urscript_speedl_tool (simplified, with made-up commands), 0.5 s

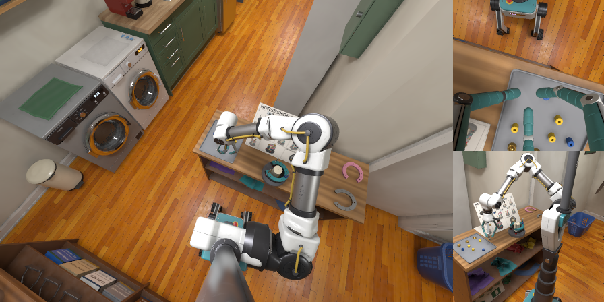R 3 893 409, 0 100 -1, -79 1 61, 27, tips 0 -20 200, 17 10 199, -17 10 199. Base. Camera 1014, 0 91 42, 100 0 0

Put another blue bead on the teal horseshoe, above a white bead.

speedl(in_tool([-0.011, 0.069, 0.119, 0.00, 0.00, 0.00]), a=5)
rq_move(215)
set_thumb([0.000, 0.000, 0.000])
set_index([0.000, 0.000, 0.000])
set_middle([0.000, 0.000, 0.000])
set_base([0.000, 0.000, 0.000])
